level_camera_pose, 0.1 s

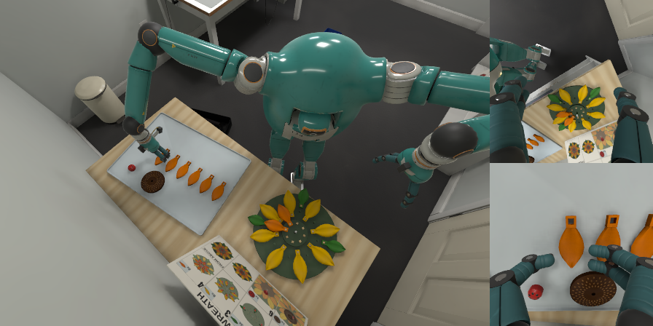R -434 894 471, 0 100 0, 87 0 -50, 45, tips 0 -32 130, 12 31 131, -12 30 131. L 408 652 240, 1 100 0, 24 0 -97, 126, tips 0 75 145, 12 -74 147, -12 -74 147. Base. Camera 1711, -4 90 43, 100 5 0
R391723368500600500587500450045t500500500i500500500m500500500 L602663310501600500524500403126t500500500i500500500m500500500 B500500500

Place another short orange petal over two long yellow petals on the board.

R391725368500600500586500448045m500500501
